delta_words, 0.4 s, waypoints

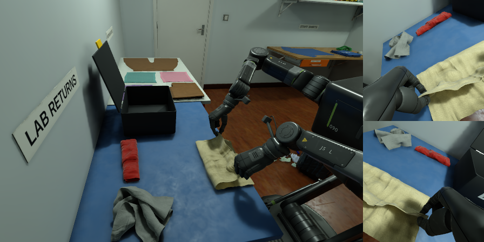R 199 508 709, 11 97 -22, -98 7 -19, 0, tips 15 41 123, 16 55 124, 6 45 63, -10 43 56, -22 42 51. L 243 508 477, 3 98 22, 98 -7 18, 0, tips 16 -40 124, 17 -53 125, 7 -45 63, -10 -43 56, -22 -42 51. Base. Camera 577, 3 53 84, 100 -5 0

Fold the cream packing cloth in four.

R right 1 down 1 tipaway 0t501512495i502488495m500499501r500500500l500500500 L right 1 down 1 away 1 tipaway 0t502485494i503516493m500501501r500500500l500500500 B500500500
